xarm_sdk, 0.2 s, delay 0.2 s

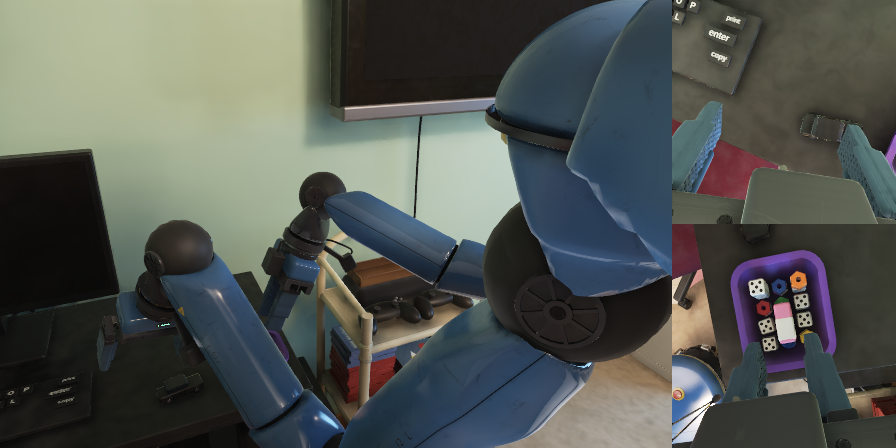R 539 302 813, 0 42 -91, 100 0 0, 32. L 504 501 830, 42 28 -87, 21 -96 -21, 94. Camera -106 469 1282, 83 -37 -41, -40 -92 1
right.set_servo_cartesian([539.4, 301.9, 812.6, -180.0, -24.7, 90.0])
right.set_gripper_position(289)
left.set_servo_cartesian([503.8, 501.2, 829.7, -166.6, -27.1, 6.3])
left.set_gripper_position(850)

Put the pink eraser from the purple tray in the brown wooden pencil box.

right.set_servo_cartesian([539.1, 304.8, 807.2, -180.0, -24.7, 90.0])
left.set_servo_cartesian([503.8, 501.2, 829.5, -166.6, -27.1, 6.3])
